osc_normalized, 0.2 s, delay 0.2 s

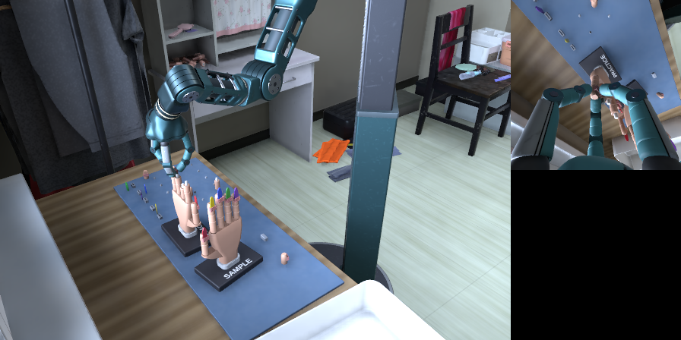R 368 389 203, 0 0 -100, -94 34 0, 14, tips 0 -16 152, 14 8 152, -13 7 152. Base. Camera -41 1267 783, 19 -82 -53, -98 -20 -4

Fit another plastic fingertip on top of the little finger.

[0.115, -0.075, 0.122, 0.000, -0.001, 0.056, 0.75, 0.000, -0.006, 0.008, 0.011, 0.003, 0.007, -0.022, 0.012, 0.003, 0.000, 0.000, 0.000]
